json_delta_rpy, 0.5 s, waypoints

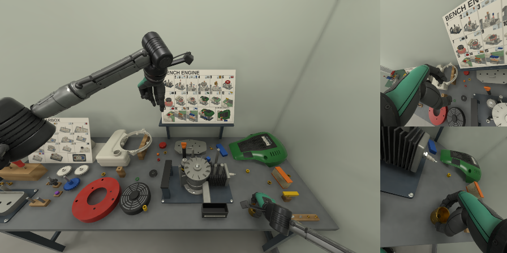R 345 -305 36, -1 0 -100, 94 -34 -1, 39, tips 16 20 124, 24 73 125, 6 73 125, -9 40 63, -21 39 57. L 545 124 471, 1 0 -100, -83 -56 -1, 41, tips 15 -19 124, 24 -75 125, 6 -75 125, -10 -40 66, -22 -39 59. Base. Head 0 35. Camera 95 0 700, 80 0 -59, 0 -100 0

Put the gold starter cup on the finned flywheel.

{"right": {"position": {"x": 0.2, "y": 0.1, "z": 0.4}, "grip": 0.25, "thumb": {"thumb_x": 1.0, "thumb_y": 26.0, "thumb_z": -7.0}, "index": {"index_x": -2.0, "index_y": -14.0, "index_z": -3.0}, "middle": {"middle_x": 0.0, "middle_y": -14.0, "middle_z": -4.0}, "ring": {"ring_x": -1.0, "ring_y": 0.0, "ring_z": -4.5}, "little": {"little_x": 0.1, "little_y": 1.2, "little_z": -2.9}}, "left": {"position": {"x": 0.1, "y": 0.1, "z": 0.0}, "grip": 0.43, "thumb": {"thumb_x": 0.1, "thumb_y": -0.1, "thumb_z": 0.0}, "index": {"index_x": 0.0, "index_y": 0.2, "index_z": 0.0}, "middle": {"middle_x": 0.0, "middle_y": 0.2, "middle_z": 0.0}, "ring": {"ring_x": 0.0, "ring_y": 0.0, "ring_z": 0.1}, "little": {"little_x": 0.4, "little_y": 0.2, "little_z": 0.0}}, "base": {"forward": 0.0, "left": 0.1, "turn_left": 0.0}, "head": {"pan": 0.1, "tilt": 0.0}}
